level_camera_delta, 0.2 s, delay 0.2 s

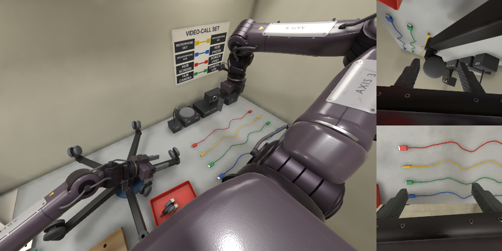R 195 379 496, 0 100 0, 78 0 63, 110. L -126 544 274, 66 54 52, -71 24 66, 65. Base. Camera 687, 0 74 68, 100 0 0

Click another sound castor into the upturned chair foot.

R500500500500500500500 L471510468479494525500 B500500500
